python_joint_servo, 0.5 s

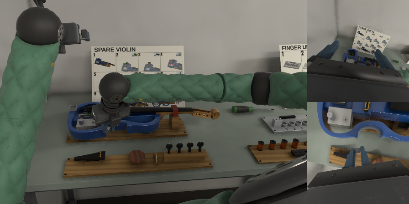R joints 69 9 -79 93 -136 94 78, 789 192 967, 42 -1 -91, -1 -100 1, 16. L joints 39 38 -9 123 -131 75 16, 806 291 1283, 85 -39 -36, -40 -92 6, 110. Torso joints 741. Base. Camera 16 451 1503, 77 -43 -47, -48 -88 1
right.servo_j([1.200, 0.159, -1.371, 1.629, -2.371, 1.643, 1.365])
right.gripper.move(0.016)
left.servo_j([0.681, 0.660, -0.159, 2.139, -2.293, 1.309, 0.284])
left.gripper.move(0.110)
torso.move(0.741)
base.move(0.000, 0.000, 0.000)

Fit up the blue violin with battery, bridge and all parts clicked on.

right.servo_j([1.259, 0.080, -1.345, 1.375, -2.340, 1.549, 1.225])
right.gripper.move(0.000)
left.servo_j([0.682, 0.660, -0.160, 2.141, -2.294, 1.310, 0.285])
